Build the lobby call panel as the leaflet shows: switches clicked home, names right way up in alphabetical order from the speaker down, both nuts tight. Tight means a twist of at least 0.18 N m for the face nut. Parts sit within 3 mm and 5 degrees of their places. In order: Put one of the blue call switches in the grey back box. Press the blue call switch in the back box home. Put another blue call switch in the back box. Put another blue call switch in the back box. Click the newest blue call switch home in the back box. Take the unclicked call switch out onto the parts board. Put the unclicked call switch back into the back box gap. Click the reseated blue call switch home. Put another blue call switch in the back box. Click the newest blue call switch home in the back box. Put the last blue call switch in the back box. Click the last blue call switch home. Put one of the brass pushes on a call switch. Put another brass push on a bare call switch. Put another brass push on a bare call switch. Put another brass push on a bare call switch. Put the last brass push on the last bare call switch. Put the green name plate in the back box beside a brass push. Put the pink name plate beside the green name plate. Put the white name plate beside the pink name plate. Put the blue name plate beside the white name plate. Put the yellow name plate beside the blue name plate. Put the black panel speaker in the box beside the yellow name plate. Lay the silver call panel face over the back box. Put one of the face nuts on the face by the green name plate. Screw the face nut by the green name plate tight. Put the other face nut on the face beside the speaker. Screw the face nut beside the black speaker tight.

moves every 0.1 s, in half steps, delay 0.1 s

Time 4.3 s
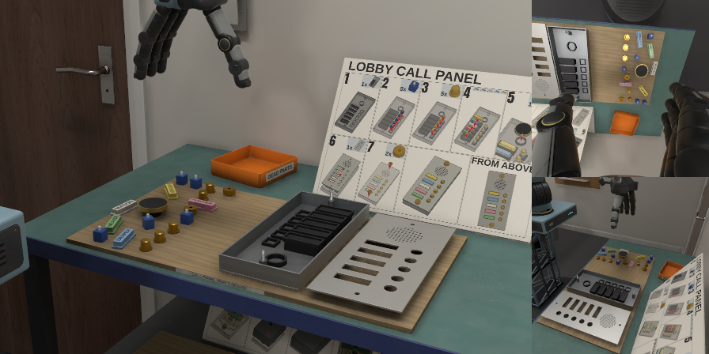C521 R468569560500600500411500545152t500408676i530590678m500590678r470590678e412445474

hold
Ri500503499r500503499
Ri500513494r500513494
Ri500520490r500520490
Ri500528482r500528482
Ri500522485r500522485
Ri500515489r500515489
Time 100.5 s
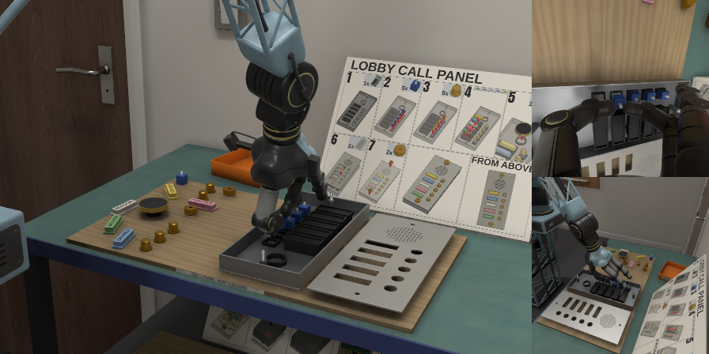C521 R505630541502595530547472584011t500481658i530599675m500515660r470599675e466471462

R500500500
hold
hold
hold
hold
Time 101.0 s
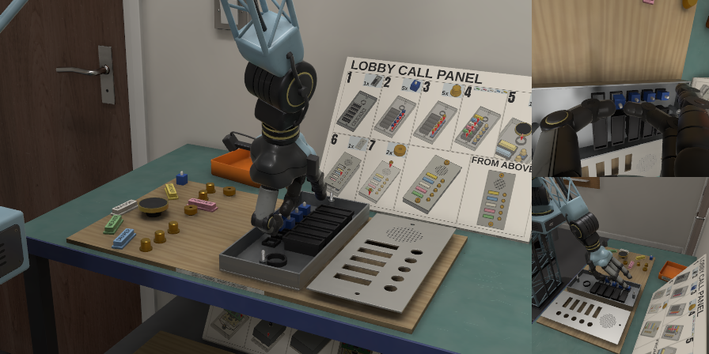C521 R505630541502595530547472584011t500481658i530599675m500515660r470599675e466471462

R500504498509502495500
R502508498519504492500
R502508496515504494500
R502508498508502497500
R498508502504500498500
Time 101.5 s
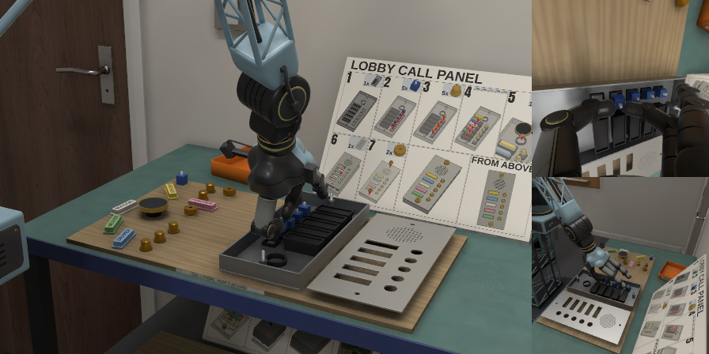C521 R505631541507592538547463580011t500481658i530599675m500515660r470599675e468472457

R498508500
hold
R500502500
R500502498
R502502496
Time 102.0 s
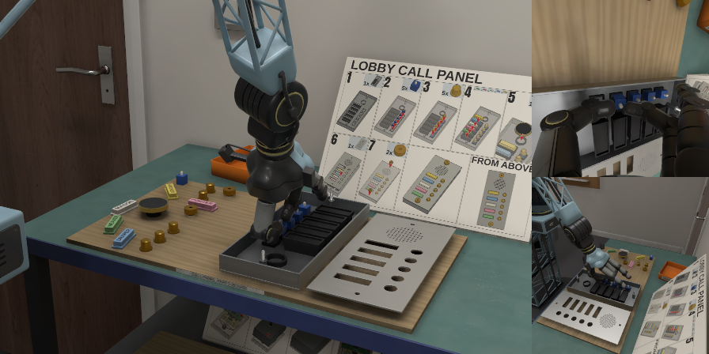C521 R505632541508591540547462579011t500481657i530599675m500515660r470599675e469473457

R502502496
R502502496
R498504500494500497500
R496504502489500491500
R495504505486500487500
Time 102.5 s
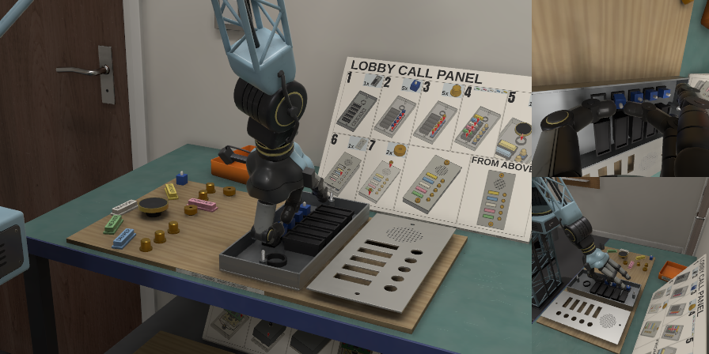C521 R505633540509592538547462580011t500481657i530599675m500516660r470599675e468472459

R495500505486500487500
hold
R498500502
hold
hold
